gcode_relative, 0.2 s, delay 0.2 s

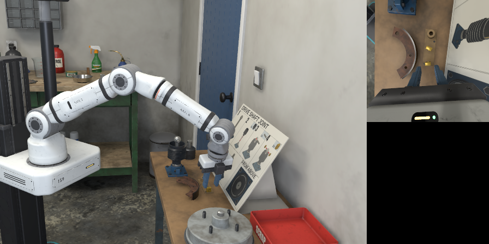R 697 173 45, -20 16 -97, 63 78 0, 34. Camera 1177 -907 648, -46 83 -30, 87 50 4

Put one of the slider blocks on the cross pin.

G91 G1 X-2.4 Y2.0 Z-11.4
